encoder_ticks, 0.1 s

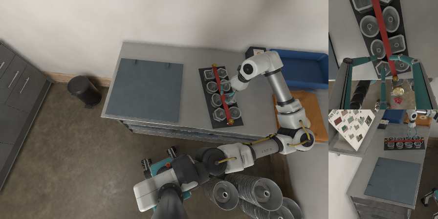R joints 103 103 -75 108 -85 111 -22, 323 -525 140, 1 0 -100, -88 -47 0, 42, tips 0 -27 199, 24 14 199, -24 13 199. Torso joints 275. Base. Camera 115 -33 913, 33 -13 -93, -38 -92 -1
3224,3219,1191,3276,1078,3311,1793,42,0,-27,199,24,14,199,-24,13,199,275,0,0,2048

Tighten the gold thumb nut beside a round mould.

3115,3307,1257,3340,1115,3261,1418,43,0,-27,199,24,14,199,-24,14,199,274,0,0,2048
